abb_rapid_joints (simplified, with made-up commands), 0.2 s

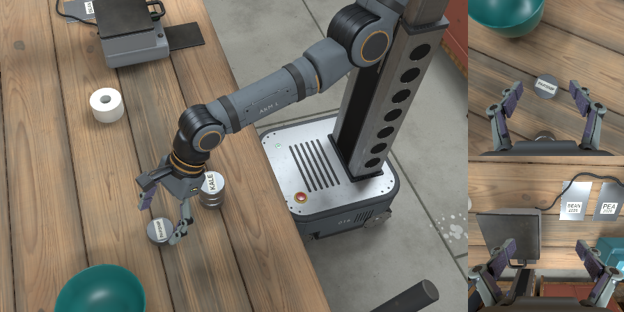R joints 49 0 48 0 -97 0, 641 -216 165, 0 0 -100, 0 -100 0, 106. L joints 29 17 52 6 -53 -162, 648 419 52, 46 21 -86, 42 -91 0, 86. Torso joints 889. Camera 661 896 940, -18 -54 -82, -96 29 2
T_ROB_R: MoveAbsJ [48.7,0.0,48.0,-0.1,-96.6,0.0], v10, fine, tool0;
T_ROB_R: g_MoveTo 106.0;
T_ROB_L: MoveAbsJ [28.6,17.2,51.8,6.3,-52.6,-162.0], v10, fine, tool0;
T_ROB_L: g_MoveTo 86.3;
Set_torso [889.1];

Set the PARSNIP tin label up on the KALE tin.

T_ROB_L: MoveAbsJ [30.3,16.3,45.1,5.4,-47.5,-162.4], v150, fine, tool0;
